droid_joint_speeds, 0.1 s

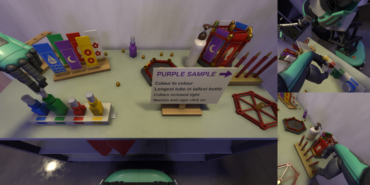R joints 79 65 -22 64 82 -98 -37, 539 -526 1049, -1 0 -100, 87 49 0, 38, tips 15 20 124, 23 73 125, 6 73 125, -10 40 66, -21 39 60. L joints 103 83 -78 109 132 -96 -76, 380 295 986, 0 0 -100, 34 94 0, 16, tips 15 -32 124, 23 -64 125, 6 -62 125, -10 -43 56, -22 -41 51. Torso joints 184. Base. Head 0 40. Camera 170 0 1221, 62 0 -79, 0 -100 0

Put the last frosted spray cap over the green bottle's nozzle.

[0.01, -0.01, 0.00, -0.01, -0.01, 0.00, 0.00, 0.60, 0.000, 0.000, 0.000, 0.000, 0.000, 0.000, 0.000, 0.000, 0.000, 0.000, 0.000, 0.000, 0.000, 0.000, 0.000, -0.06, 0.02, -0.03, 0.02, -0.04, 0.06, -0.05, 1.00, 0.000, 0.000, 0.000, 0.000, 0.000, 0.000, 0.000, 0.000, 0.000, 0.000, 0.000, 0.000, 0.000, 0.000, 0.000, 0.000, 0.000, 0.000, 0.00, 0.00, 0.00]
